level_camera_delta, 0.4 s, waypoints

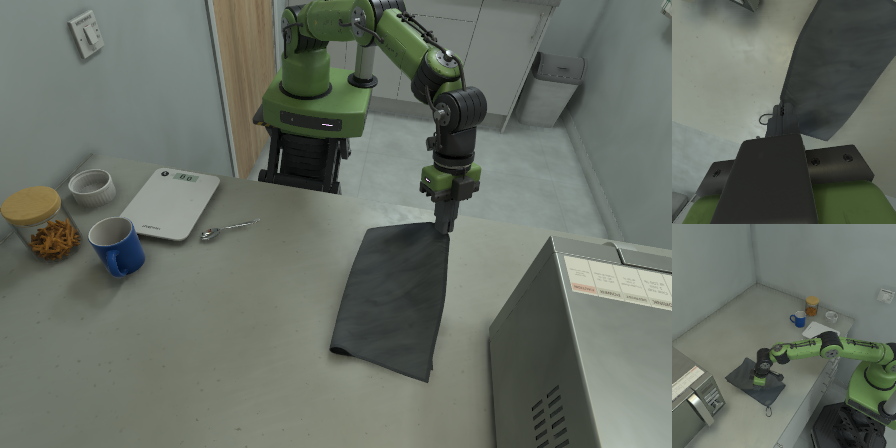R 241 545 533, 10 97 -22, -93 2 -37, 3. Camera 684, 4 72 69, 100 -6 0

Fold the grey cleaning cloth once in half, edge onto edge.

R500501501500500500501
